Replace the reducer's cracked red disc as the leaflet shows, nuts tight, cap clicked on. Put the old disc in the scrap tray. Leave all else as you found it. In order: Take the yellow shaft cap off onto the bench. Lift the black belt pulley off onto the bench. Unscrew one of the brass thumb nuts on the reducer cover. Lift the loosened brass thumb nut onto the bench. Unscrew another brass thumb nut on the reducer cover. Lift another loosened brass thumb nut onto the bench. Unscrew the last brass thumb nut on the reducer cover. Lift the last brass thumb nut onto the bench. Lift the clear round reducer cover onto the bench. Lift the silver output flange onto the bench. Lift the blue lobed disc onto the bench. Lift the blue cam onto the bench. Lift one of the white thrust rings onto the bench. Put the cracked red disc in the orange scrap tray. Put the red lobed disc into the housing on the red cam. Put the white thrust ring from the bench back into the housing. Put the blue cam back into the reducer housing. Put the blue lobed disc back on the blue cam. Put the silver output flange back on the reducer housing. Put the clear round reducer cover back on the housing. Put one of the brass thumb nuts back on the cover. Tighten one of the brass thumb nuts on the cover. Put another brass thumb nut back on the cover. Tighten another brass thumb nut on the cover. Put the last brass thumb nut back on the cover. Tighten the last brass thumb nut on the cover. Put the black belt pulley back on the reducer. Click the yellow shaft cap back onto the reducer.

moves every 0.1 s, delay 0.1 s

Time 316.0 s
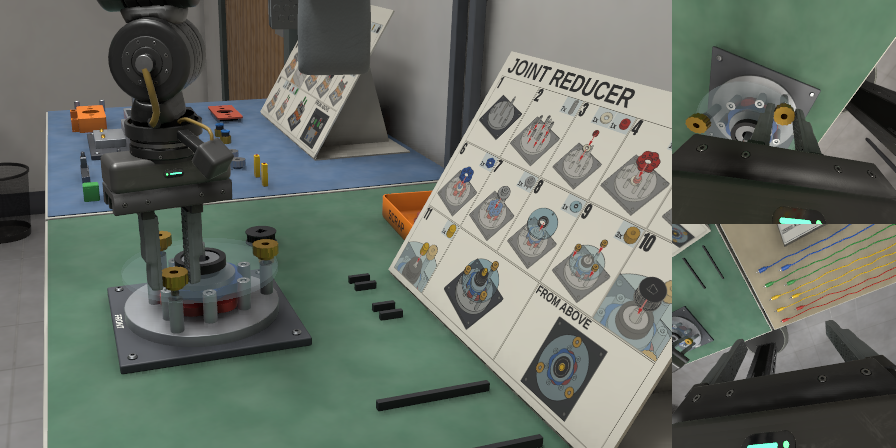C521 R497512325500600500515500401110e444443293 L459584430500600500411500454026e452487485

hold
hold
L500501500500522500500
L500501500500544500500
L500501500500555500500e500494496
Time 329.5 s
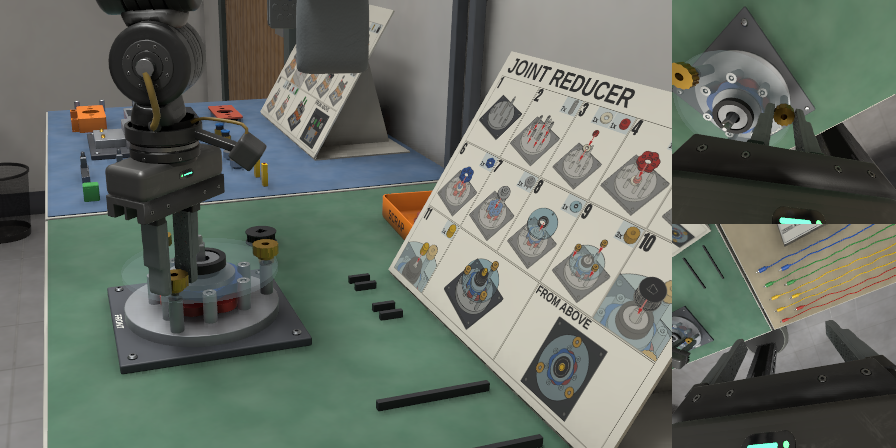C521 R497512325500600500515500401110e443443293 L460584430500600500448500415027e452490485

L500500500500544500500e500494497
L500500500500556500500
L500500500500559500500e499490497
L500500500500559500500
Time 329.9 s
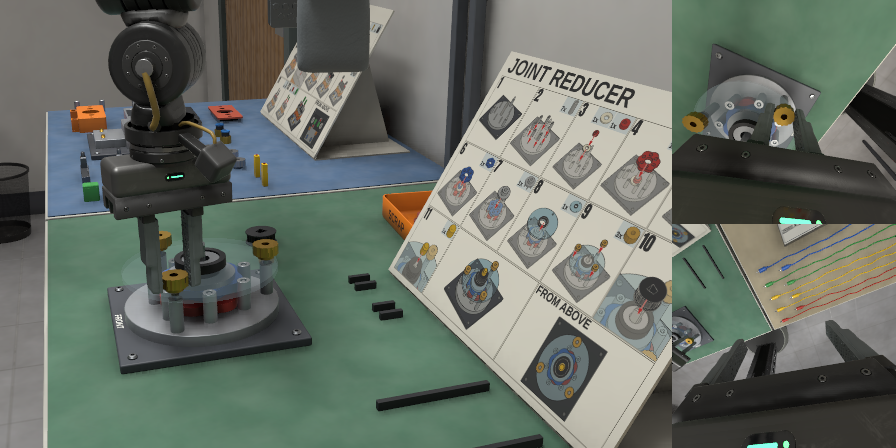C521 R497512325500600500515500401110e444443293 L460584430500600500408500461027e452488484

L500500500500558500500
L500500500500558500500
L500500500500558500500e499491496
L500500500500559500500
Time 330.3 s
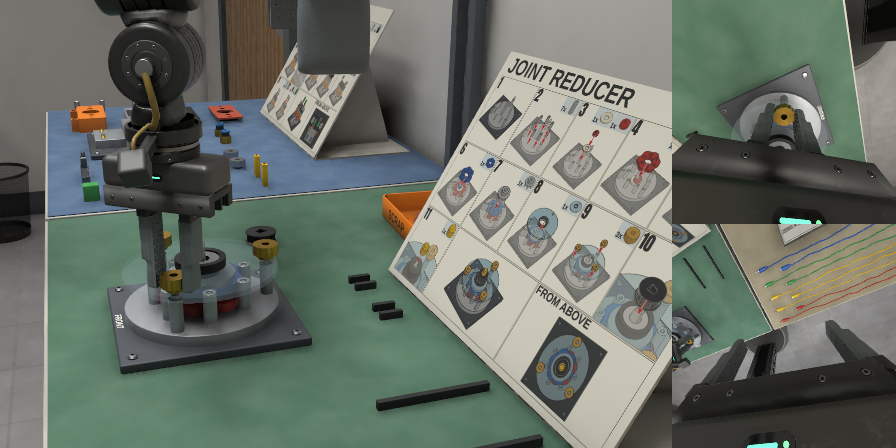C521 R497512325500600500515500401110e444443293 L460584430500600500409500542027e452486483

L500500500500559500500
L500500500500558500500
L500500500500558500500e499491495
L500500500500557500500
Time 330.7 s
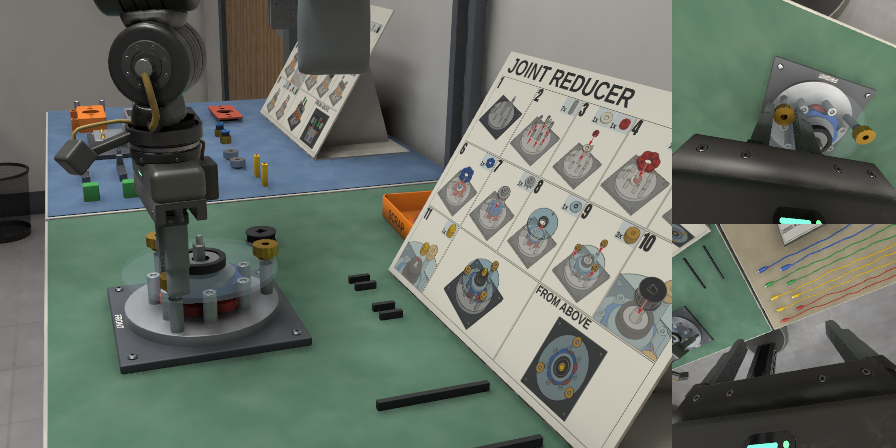C521 R497512325500600500515500401110e444443293 L460584430500600500471500596027e452483482

L500500500500557500500
L500500500500558500500
L500500500500559500500e499492494
L500500500500558500500
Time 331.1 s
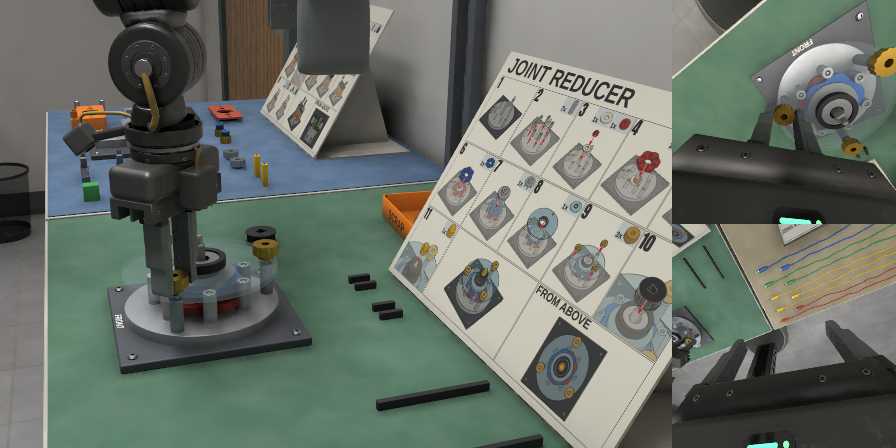C521 R497512325500600500515500401110e444443293 L460584430500600500551500586027e451480480

L500500500500558500500
L500500500500558500500e498491494
L500500501500558500500
L500500501500559500500
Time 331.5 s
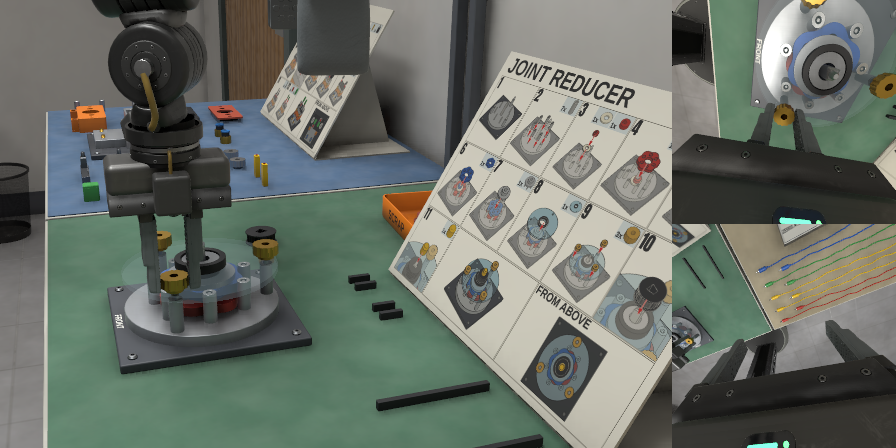C521 R497512325500600500515500401110e444443293 L460584430500600500598500520027e451476478

L500500501500559500500
L500500501500558500500e499493493
L500500500500558500500
L500500500500558500500
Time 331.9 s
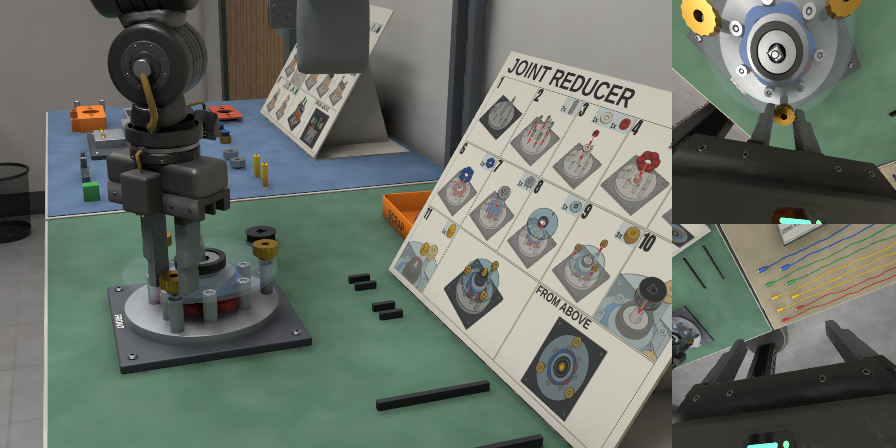C521 R497512325500600500515500401110e444443293 L460584430500600500580500440027e450473476

L500500500500554500500e498492493
L500500500500535500500
L500500500500514500500
hold
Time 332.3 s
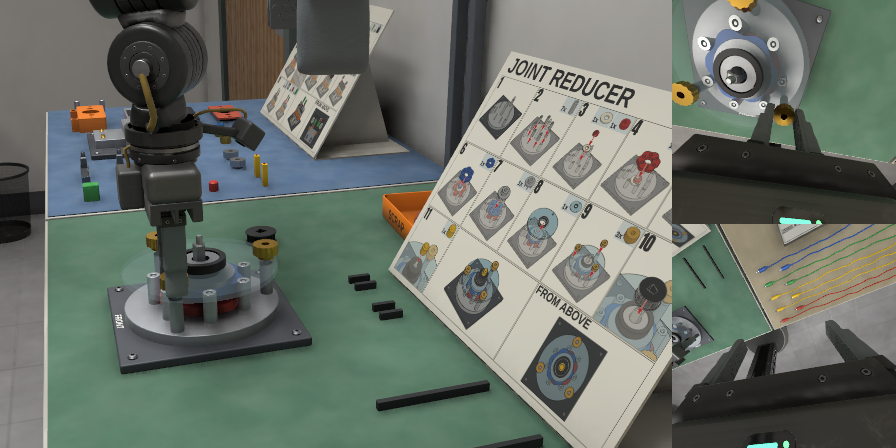C521 R497512325500600500515500401110e444443293 L459584430500600500531500405027e450471473

hold
L500500500500500500514
L500500500500500500509
hold
hold
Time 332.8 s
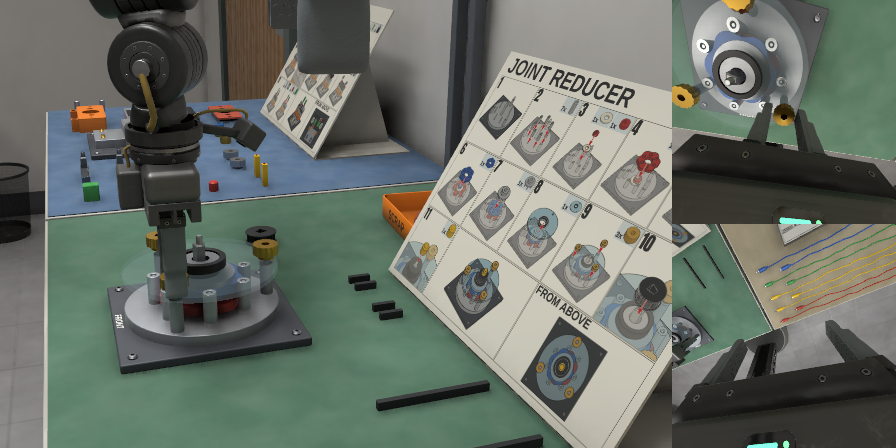C521 R497512325500600500515500401110e444443293 L460584430500600500530500405036e450471473

L500500500500496500500
L500500500500477500500
L500499500500455500500
L500499501500444500500e501506506
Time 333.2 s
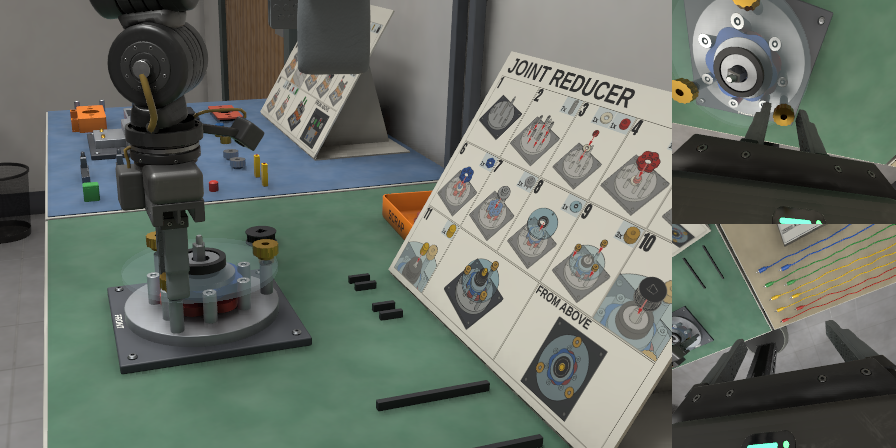C521 R497512325500600500515500401110e444443293 L460584430500600500542500409036e450471473

L500500501500442500500
L499501500500442500500
L500500500500442500500
L500500500500442500500e501505504
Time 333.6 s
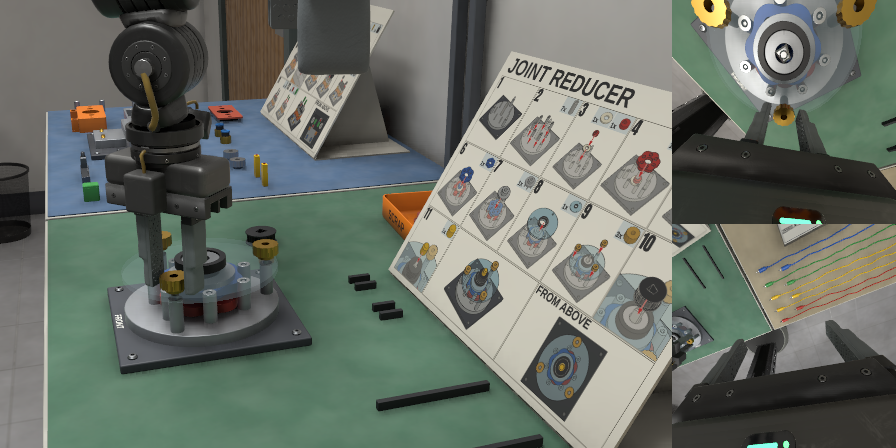C521 R497512325500600500515500401110e444443293 L460584430500600500595500468036e450474476

L500500500500442500500
L500500500501442500500
L500500500501442500500
L499500500500442500500e501507504
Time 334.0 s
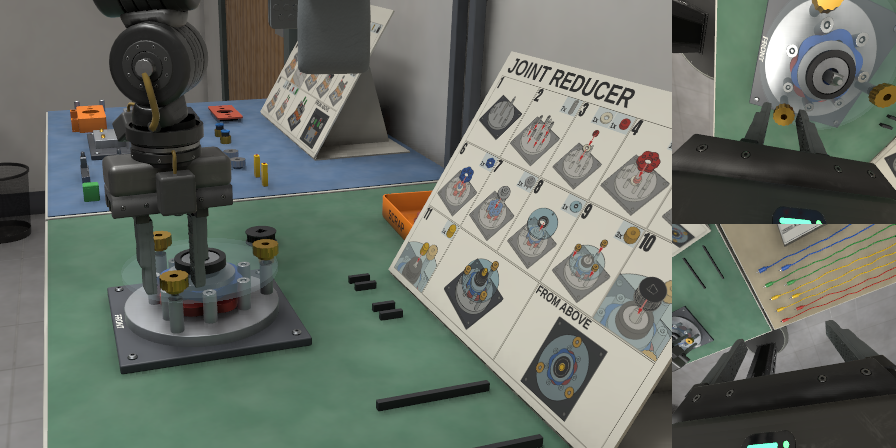C521 R497512325500600500515500401110e444443293 L460584430500600500587500549036e451477478

L499500500500441499500
L500500500500442499500
L500500500500442500500
L500500500500441500500e501506503
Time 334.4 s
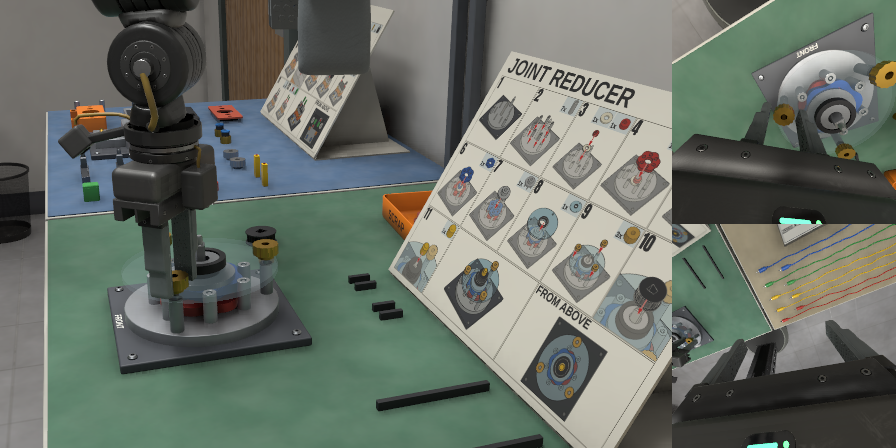C521 R497512325500600500515500401110e444443293 L460584430500600500532500595036e451480480

L500500500500442500500
L500500500500442500500
L500500500500442500500e501507503
L500500501500442500500
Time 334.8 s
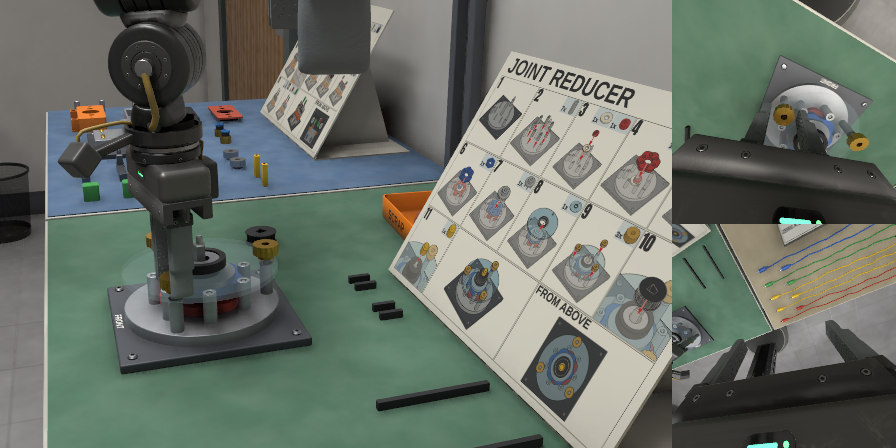C521 R497512325500600500515500401110e444443293 L460584430500600500442500582036e452484482

L500500500500442500500
L499500500500442501500e501507502
L499500499500442500500
L500500500500442500500
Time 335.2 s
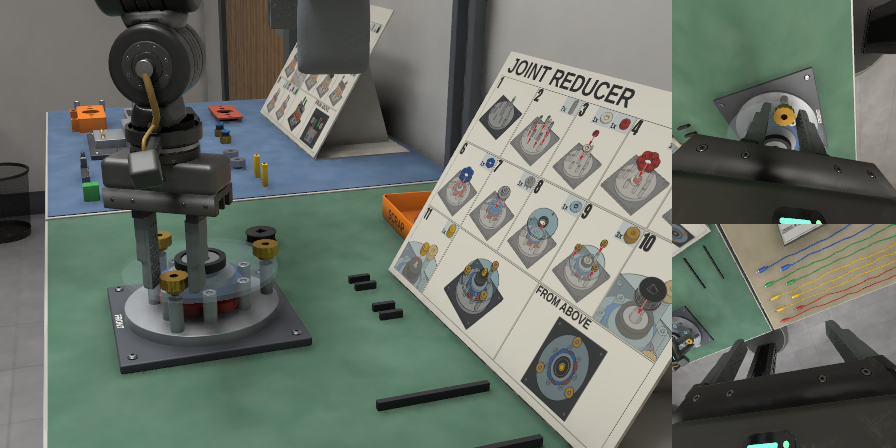C521 R497512325500600500515500401110e444443293 L460584430500600500401500512036e452486484

L500500500500442500500e500505502
L500500501500441500500
L500500500500446500464
L500500500500466500500
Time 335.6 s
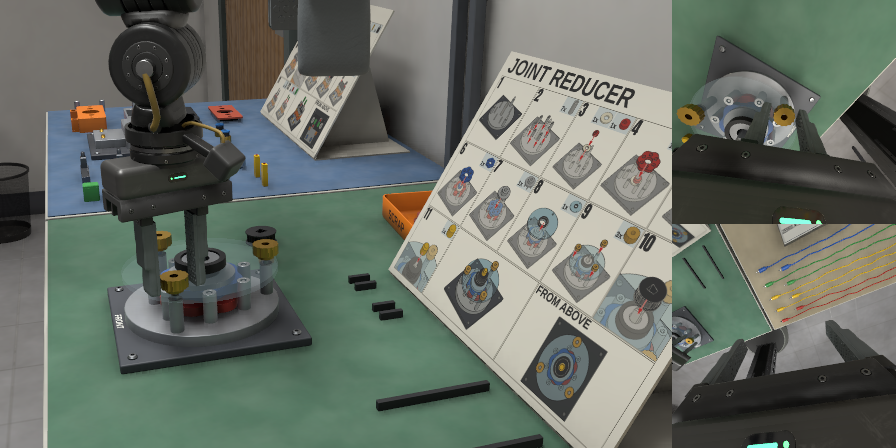C521 R497512325500600500515500401110e444443293 L460584430500600500425500434036e452489485

L500500500500487500500
hold
L500500500500504500500
L500500500500523500500
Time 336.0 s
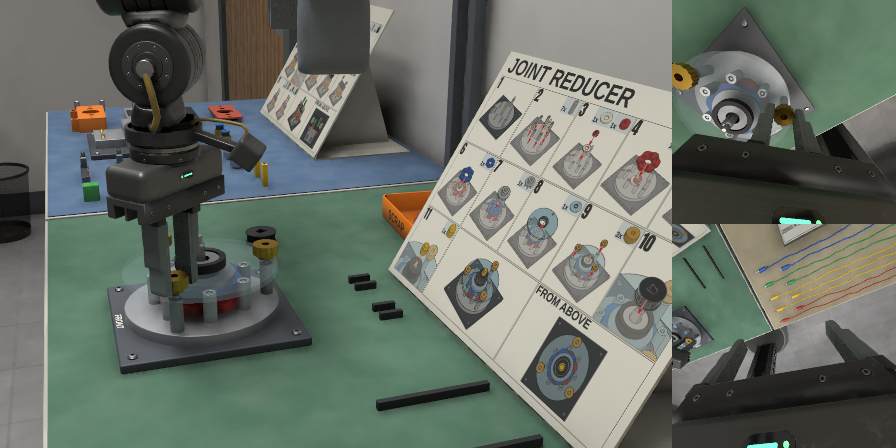C521 R497512325500600500515500401110e444443293 L460584430500600500448500414026e453490485

L500500500500544500500e500492497
L500500500500556500500
L500500500500558500500
L500500500500558500500
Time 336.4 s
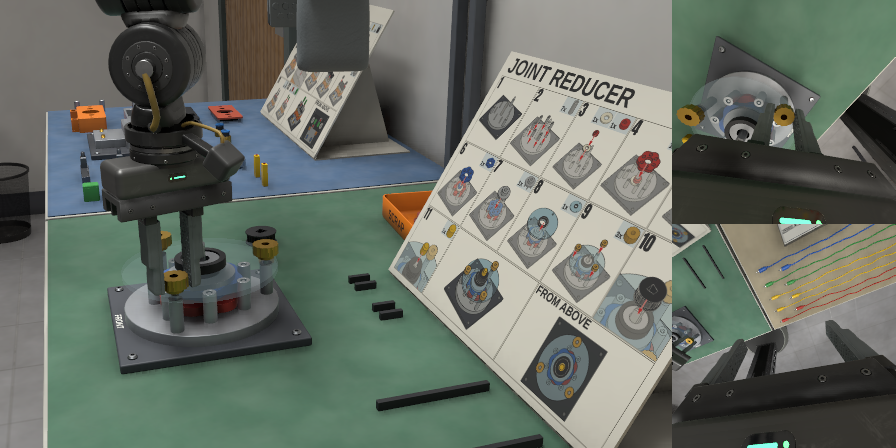C521 R497512325500600500515500401110e444443293 L460584430500600500413500451026e453488484

L500500500500558500500e499492496
L500500500500559500500
L500500500500558500500
L500500500500559500500e499491495
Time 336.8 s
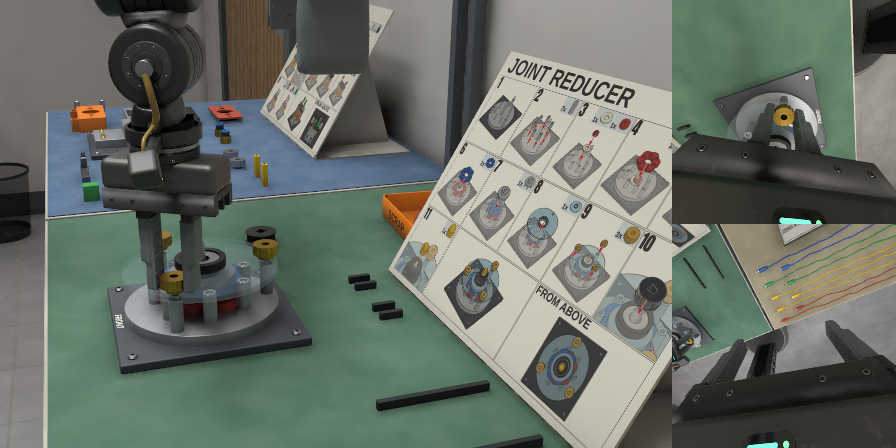C521 R497512325500600500515500401110e444443293 L460584430500600500405500532026e452486483

L500500500500558500500
L500500500500558500500
L500500500500558500500
L500500500500558500500e499492494
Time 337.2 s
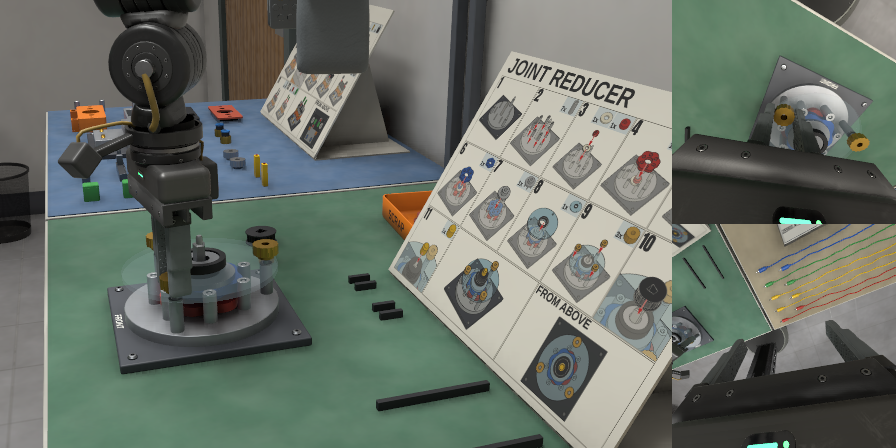C521 R497512325500600500515500401110e444443293 L460584430500600500461500592026e452483482

L500500500500558500500
L500500500500558500500
L500500500500558500500
L500500500500558500500e499492493
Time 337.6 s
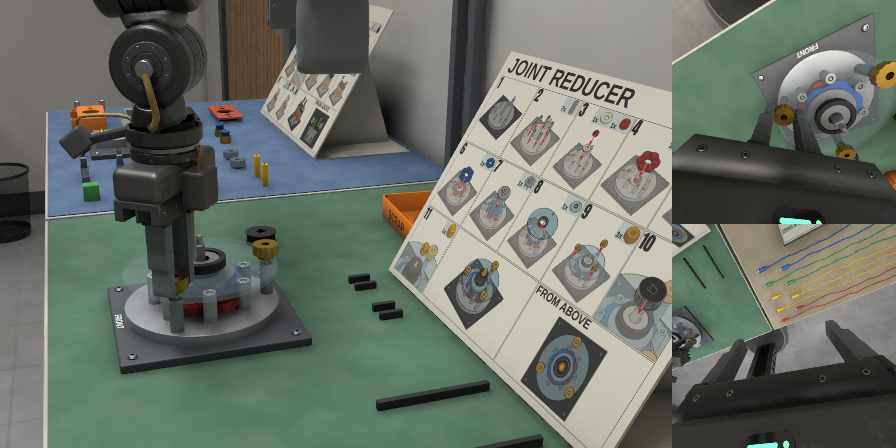C521 R497512325500600500515500401110e444443293 L460584430500600500542500591026e451480480

L500500500500558500500
L500500500500558500500
L500500500500558500500e498491494
L500500500500559500500
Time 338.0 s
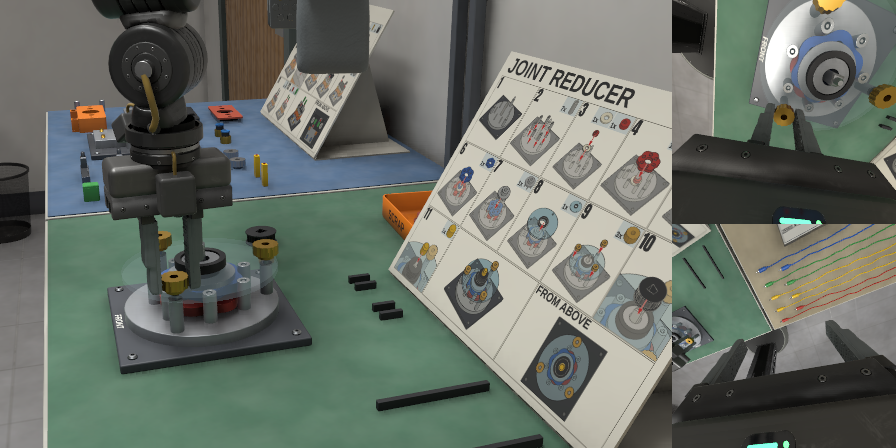C521 R497512325500600500515500401110e444443293 L460585430500600500595500531026e451477478

L500500500500558500500
L500500500500558500500
L500500500500558500500e498491494
L500500500500559500500
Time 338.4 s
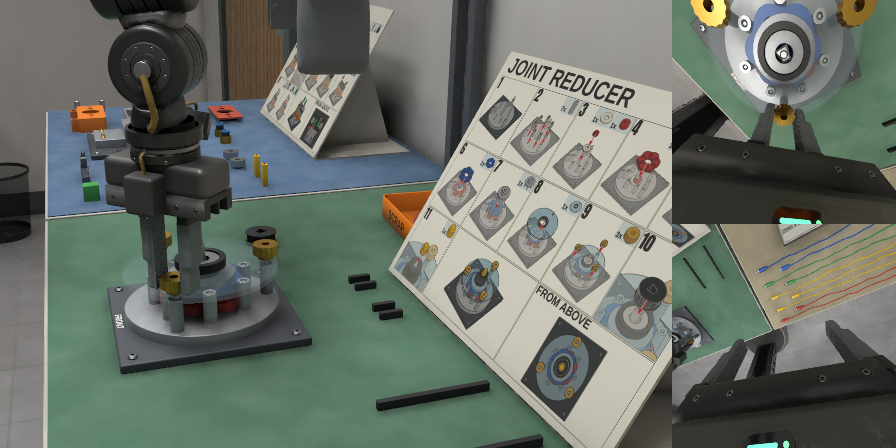C521 R497512325500600500515500401110e444443293 L460585430500600500586500449026e450474475

L500500500500555500500
L500500500500535500500
hold
hold
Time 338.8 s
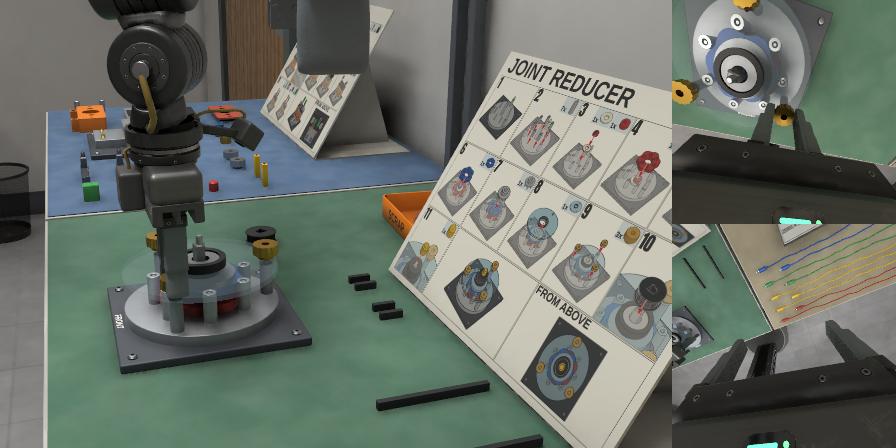C521 R497512325500600500515500401110e444443293 L460585430500600500532500405026e450471473

hold
L500500500500500500514
L500500500500500500510
hold
hold
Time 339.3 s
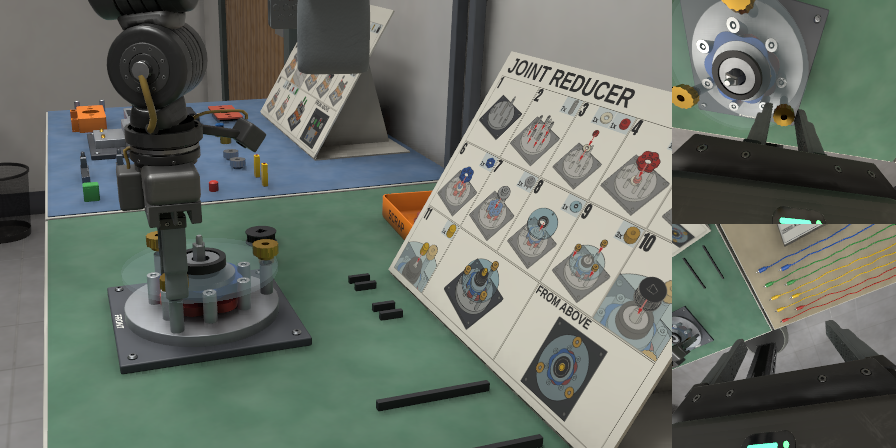C521 R497512325500600500515500401110e444443293 L460585430500600500530500405036e450471473

L500500500500488500500
L499500500500465500500e501502503
L499500500500449500500
L500500500500442500500
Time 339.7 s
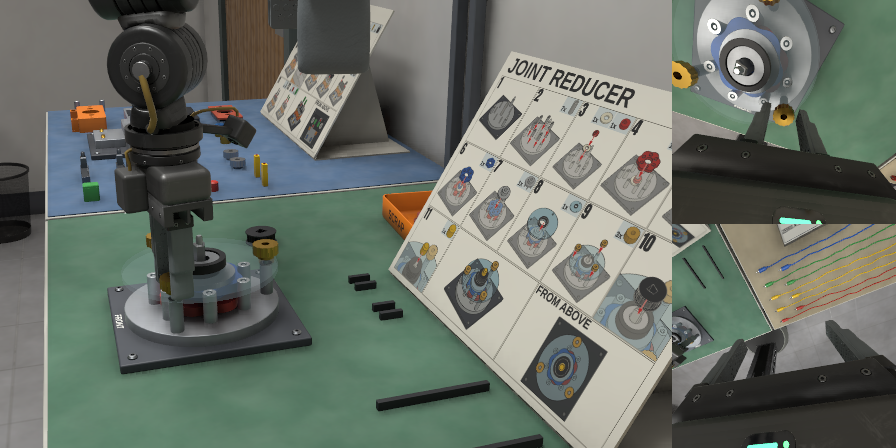C521 R497512325500600500515500401110e444443293 L460585430500600500559500419036e450472473

L500500501500442500500e501507507
L500500501500442500500
L500500500500443500500
L500500500500442499500e501506505
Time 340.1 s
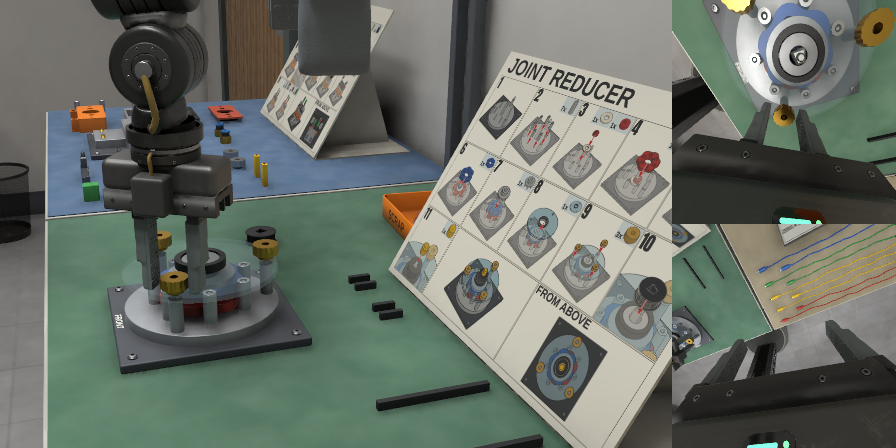C521 R497512325500600500515500401110e444443293 L460585430499600500598501478036e451475476

L500500500500442499500
L500499500500442500500
L500500500500442500500
L499500500500442500500e501505503
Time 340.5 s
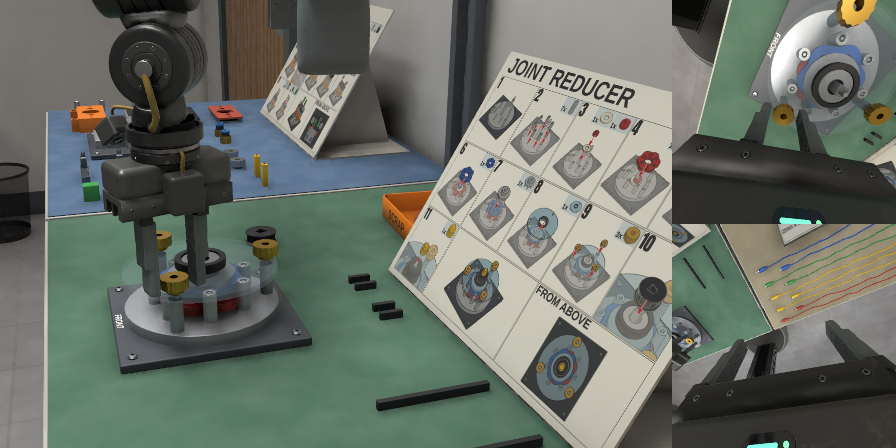C521 R497512325500600500515500401110e444443293 L460584430500600500581500558036e451478479

L499500500500442500500
L500500500500442500500
L500500500500442500500
L500500500500442500500e501506502
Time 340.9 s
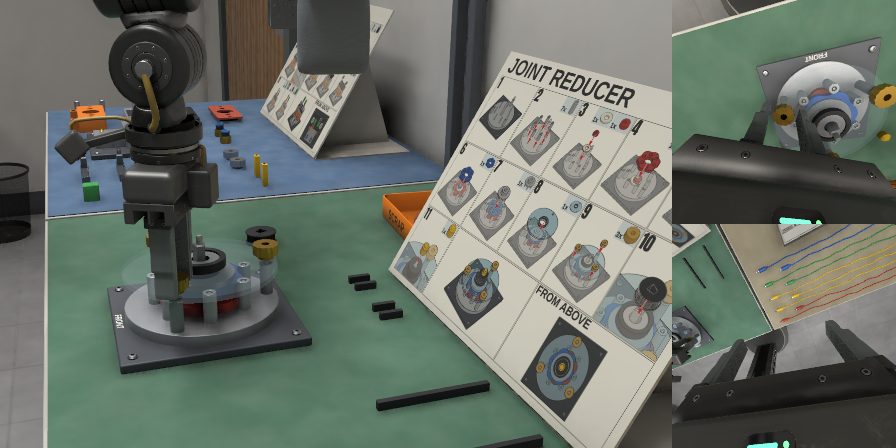C521 R497512325500600500515500401110e444443293 L460585430500600500512500599036e451481481

L500500500500442500500
L500500500501442500500
L499500500500442500500
L500500500500442500500e501507503
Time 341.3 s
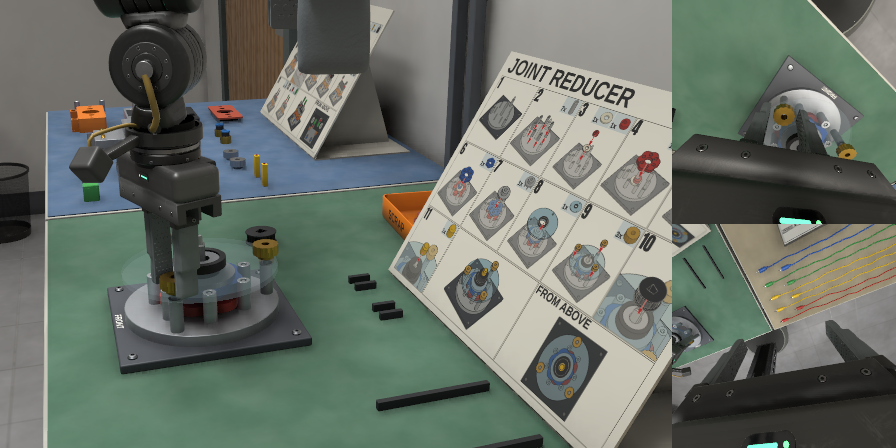C521 R497512325500600500515500401110e444443293 L460585430500600500427500568036e452484482

L500500500500442500500
L500500500500442500500
L500500500500442500500e500505502
L500500500500442500500
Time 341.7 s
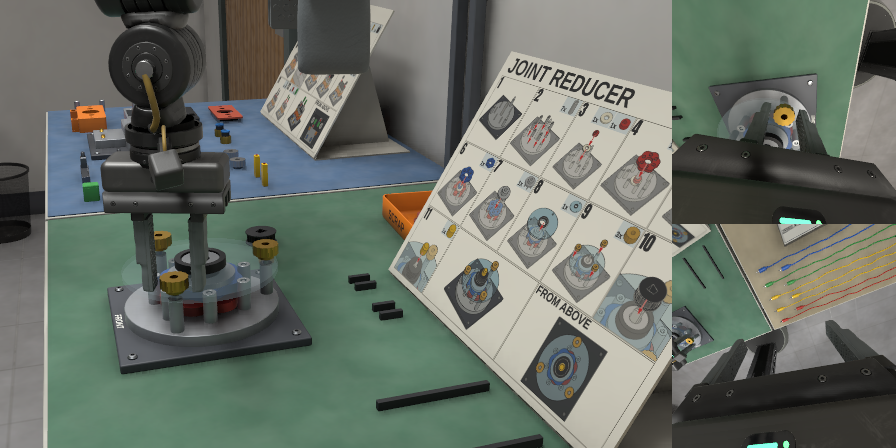C521 R497512325500600500515500401110e444443293 L460585430500600500400500492036e452487484

L499500500500442500500
L499500500500442500500
L500500500500454500500
L500500500500477500500
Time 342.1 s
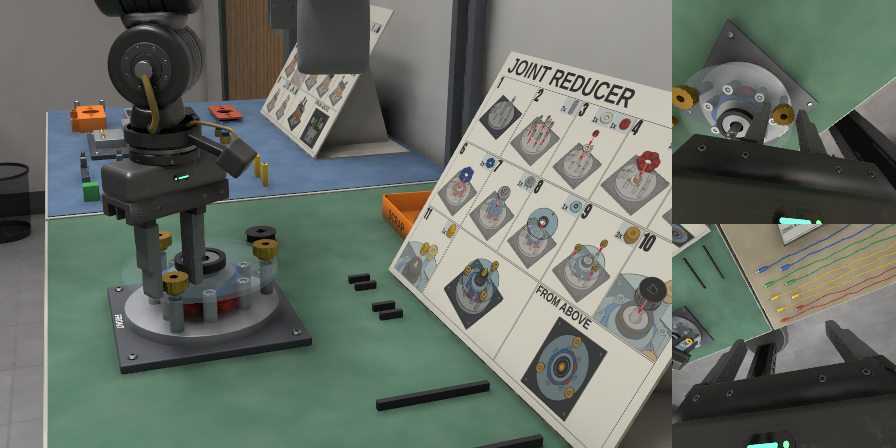C521 R497512325500600500515500401110e443443293 L460585430500600500438500421036e453490485

L500500500
hold
L500500500500500500464
hold
hold
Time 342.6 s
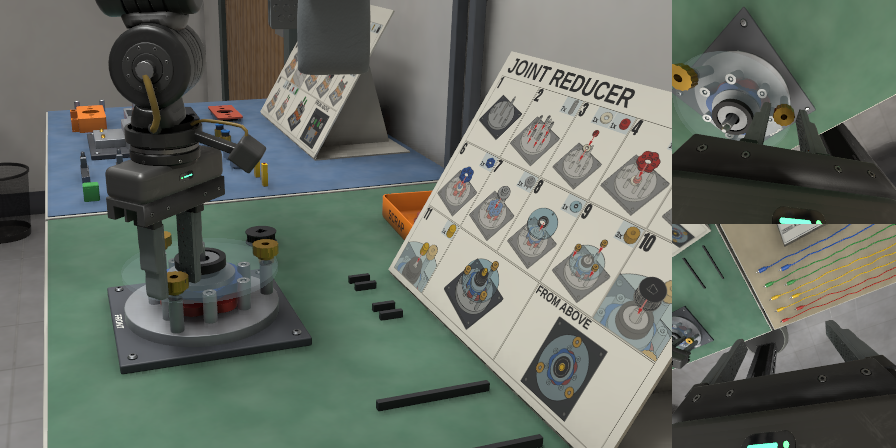C521 R497512325500600500515500401110e443443293 L460585430500600500448500415036e453491485

hold
hold
hold
L500500500500512500500e500495498
L500500500500534500500
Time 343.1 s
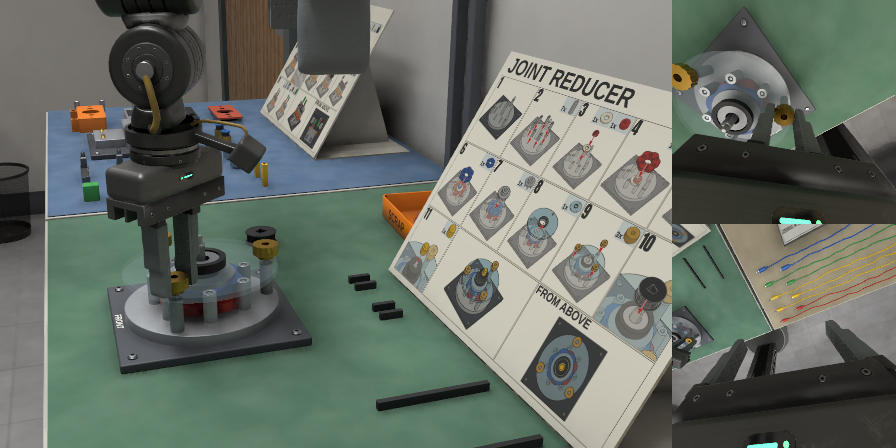C521 R497512325500600500515500401110e443443293 L460585430500600500448500414026e453491485

L500500500500550500500
L500500500500555500500e499492498
L500500500500556500500
L500500500500556500500
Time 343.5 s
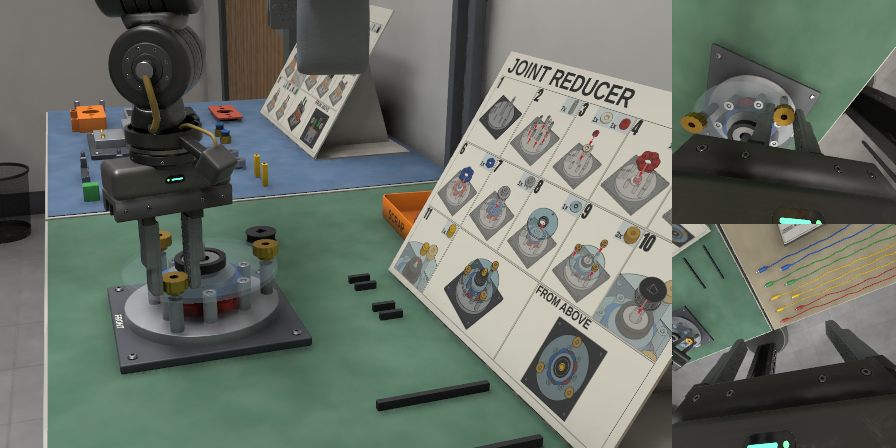C521 R497512325500600500515500401110e444443293 L460585430500600500409500459026e452488484

L500500500500556500500
L500500500500556500500e499490496
L500500500500557500500
L500500500500556500500
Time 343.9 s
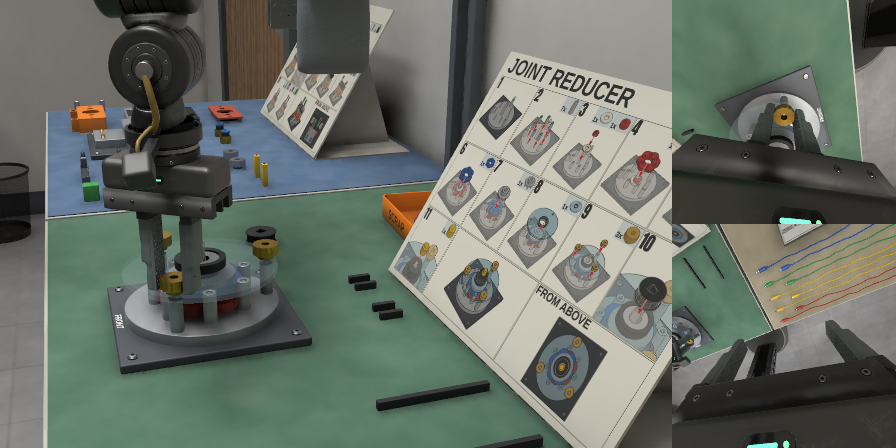C521 R497512325500600500515500401110e444443293 L460585430500600500407500538026e452485483

L500500500500556500500
L500500500500555500500
L500500500500557500500e499491495
L500500500500556500500
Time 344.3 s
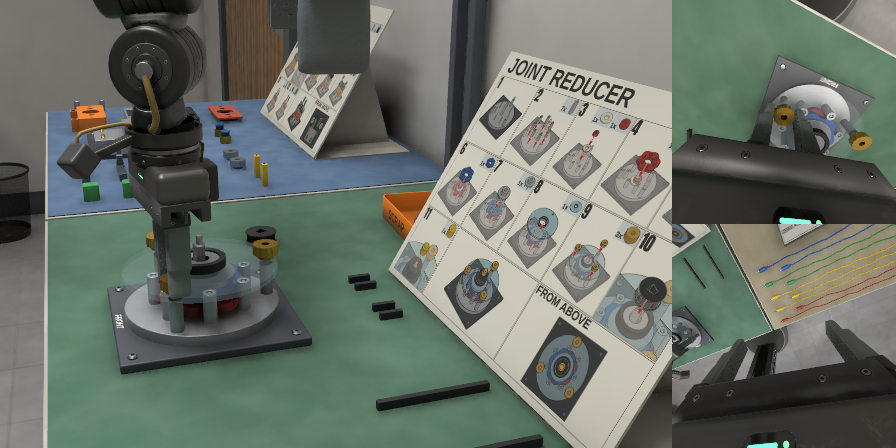C521 R497512325500600500515500401110e444443293 L460585430500600500463500593026e452483482

L500500500500556500500
L500500500500556500500
L500500500500556500500e499491494
L500500500500557500500
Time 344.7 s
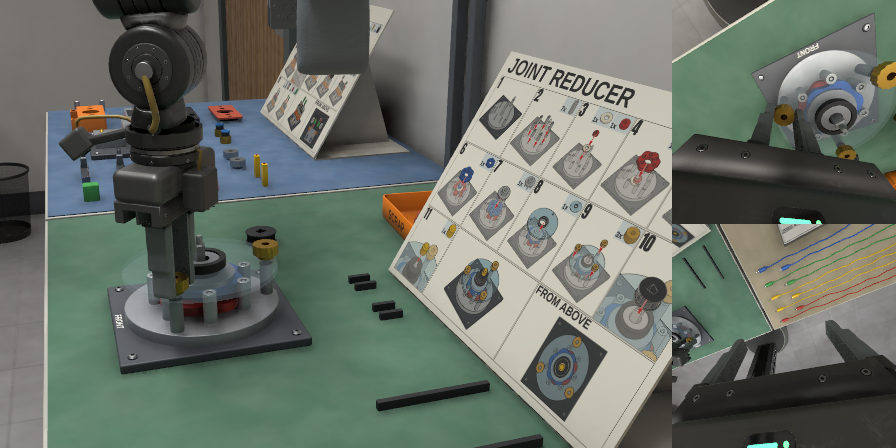C521 R497512325500600500515500401110e444443293 L460585430500600500532500595026e452480480

L500500500500557500500
L500500500500555500500
L500499500500556500500e498491494
L500500500500556500500
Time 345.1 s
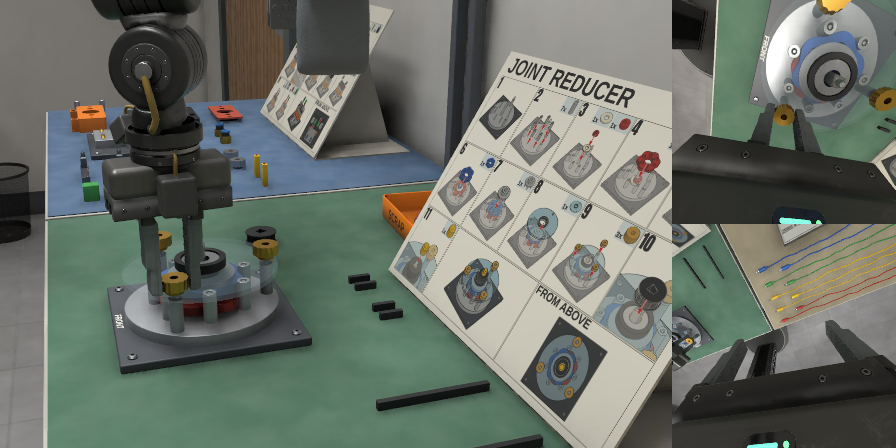C521 R497512325500600500515500401110e444443293 L460585430500600500594500533026e451477478

L500499500500556500500
L500499500500556500500
L500499501500557500500e498491493
L500499500500557500500
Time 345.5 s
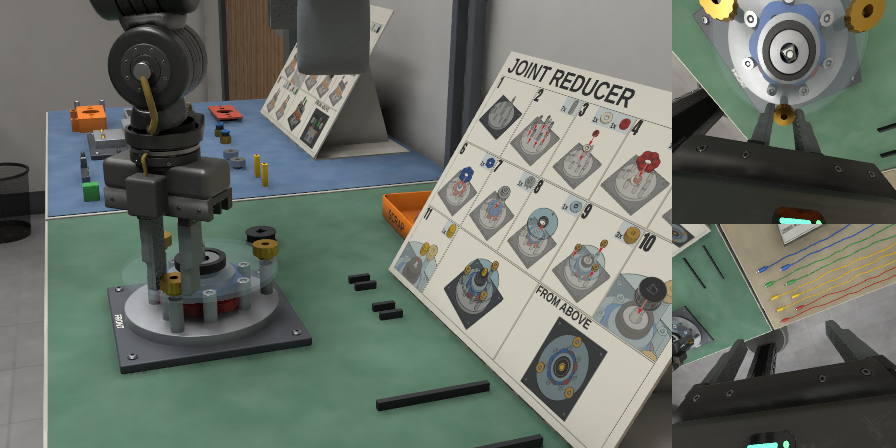C521 R497512325500600500515500401110e444443293 L460585430500600500590500456026e451474476

L500500500500546500500
L499500500500524500500
hold
hold
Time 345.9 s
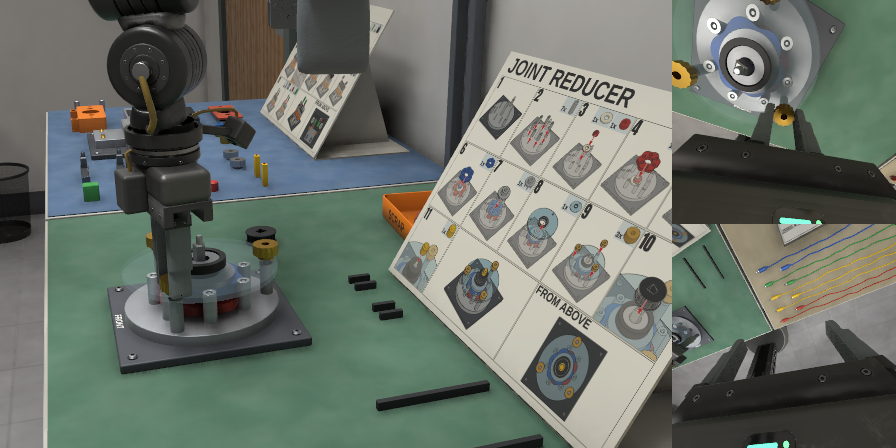C521 R497512325500600500515500401110e444443293 L460585430500600500549500413026e450472474

L500500500500512500500
L500500500500521500500
L500500500500517500500
L500500500500508500500
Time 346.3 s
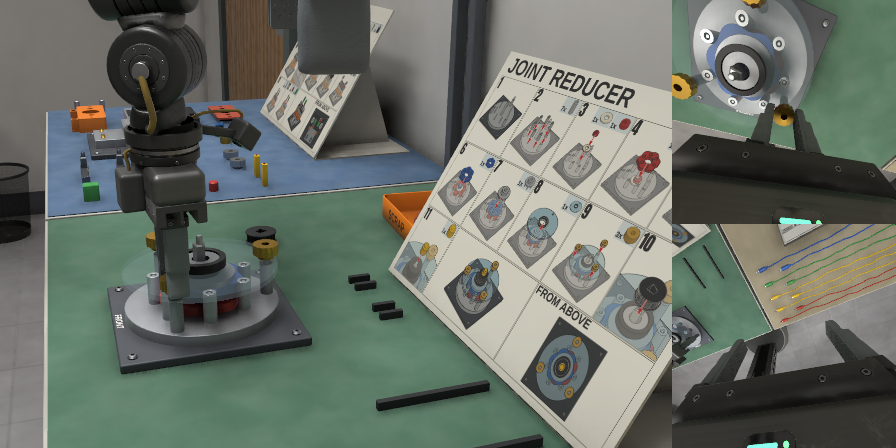C521 R497512325500600500515500401110e444443293 L460585430500600500536500407027e450472473

hold
hold
L500500500500501500515
L500498500500501500514
L500491500
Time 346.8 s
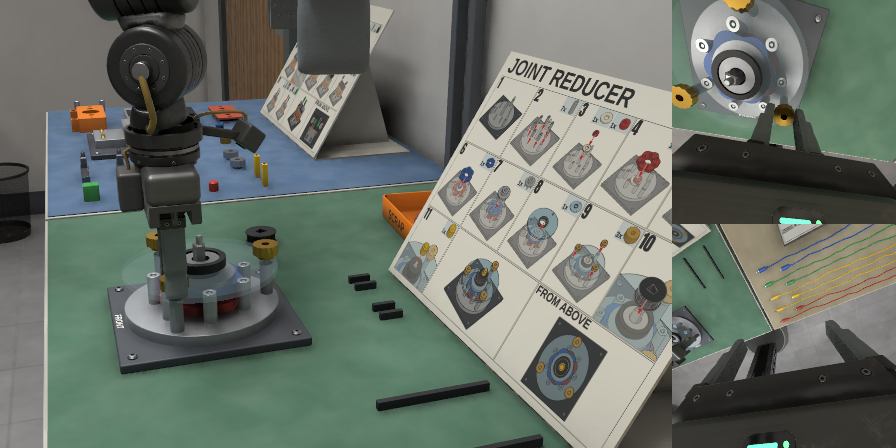C521 R497512325500600500515500401110e444443293 L460585430500600500531500405026e450471473

L500483501
L500475502e490479503
L500473505500498500515e488477506
L502479513500494500500e489483513
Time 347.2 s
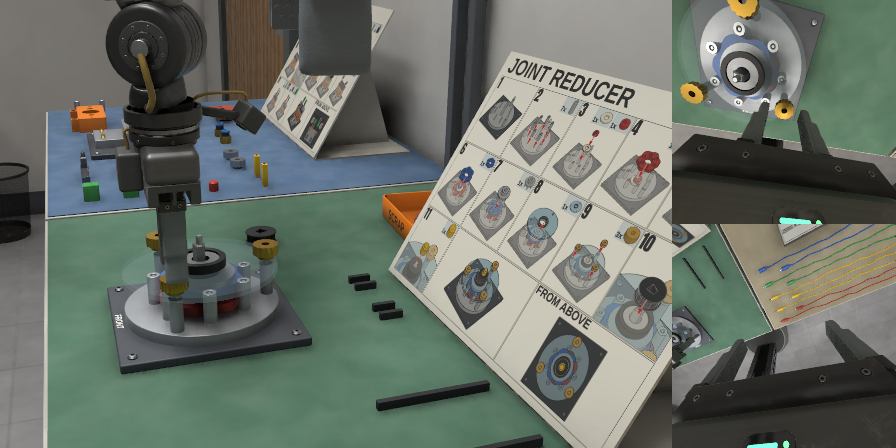C521 R497512325500600500515500401110e444443293 L460579430500600500530500405040e448466474

L504490522500491501500e491493520
L507497532500487501500e493503530
L508500540500483500500e492510542
L508500545500480500500e491517548
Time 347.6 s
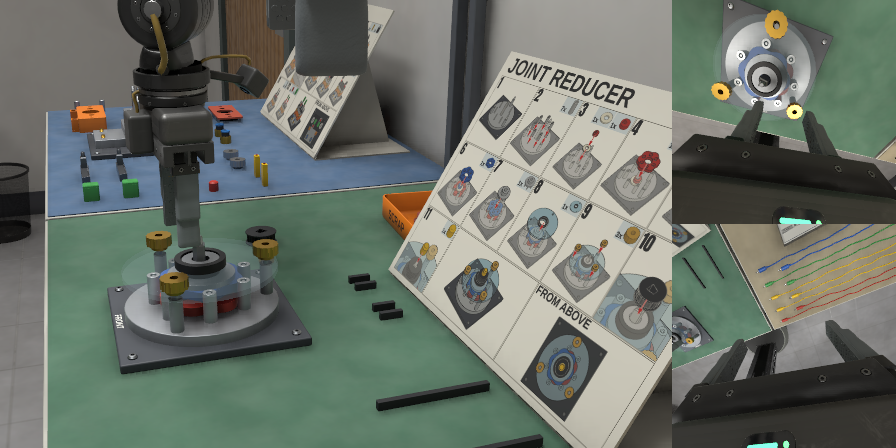C521 R497512325500600500515500401110e444443293 L461573439500600500541500409055e443462483

L508500546500480500500e488517547
L508500546500480500500e486512540
L508500546501480500500e484512539
L508500545501480500500e484515537
